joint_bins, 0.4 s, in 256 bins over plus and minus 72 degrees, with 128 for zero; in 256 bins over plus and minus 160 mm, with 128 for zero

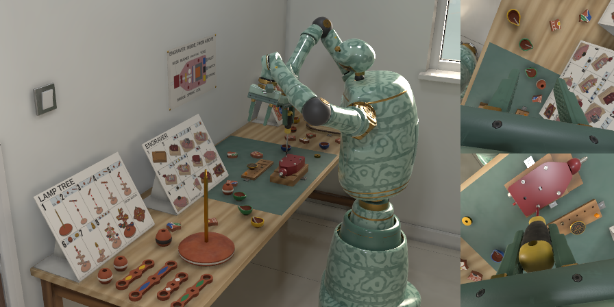R joints 158 12 -133 119 156 -60 116, 389 -70 240, -2 1 -100, 55 84 0, 31. L joints 142 60 -98 112 155 -139 13, 455 333 375, 20 18 -96, 98 -1 21, 48. Torso joints 246. Base. Camera 117 2371 1079, 20 -91 -38, -98 -21 1

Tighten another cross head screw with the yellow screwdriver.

97 145 162 126 109 89 85 1 128 128 128 128 128 128 128 111 128 128 128 128
